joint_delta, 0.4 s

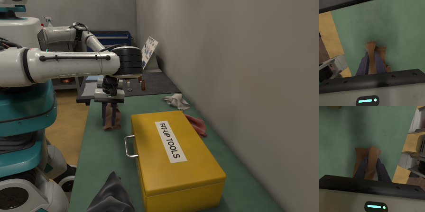R joints 89 8 -110 99 94 -69 11, 333 20 17, -13 1 -99, -97 20 13, 31. L joints 92 41 -115 111 -90 72 146, 371 187 16, -14 4 -99, 97 -21 -14, 19. Torso joints 364. Base. Camera 215 -765 511, 40 79 -46, 90 -43 3

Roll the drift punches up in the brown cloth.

R455521543379649447328490 L474419519332647609389491 T499 B500500500
